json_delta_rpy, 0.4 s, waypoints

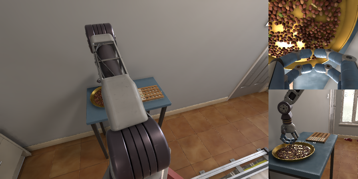R 635 -542 37, -12 -16 -98, 76 -65 1, 3, tips 18 -10 131, 18 10 131, -18 10 131, -18 -10 131. Head -69 42. Camera 173 112 706, 27 -70 -66, -93 -36 0

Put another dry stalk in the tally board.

{"arm": {"position": {"x": 11.4, "y": 3.4, "z": -5.7}, "rotation": {"roll": 0.2, "pitch": -0.2, "yaw": 0.1}, "grip": 0.02, "thumb": {"thumb_x": 0.0, "thumb_y": 0.3, "thumb_z": 0.0}, "index": {"index_x": 0.0, "index_y": -0.5, "index_z": 0.0}, "middle": {"middle_x": 0.0, "middle_y": 0.1, "middle_z": -0.1}, "ring": {"ring_x": 0.0, "ring_y": -0.1, "ring_z": -0.1}}}
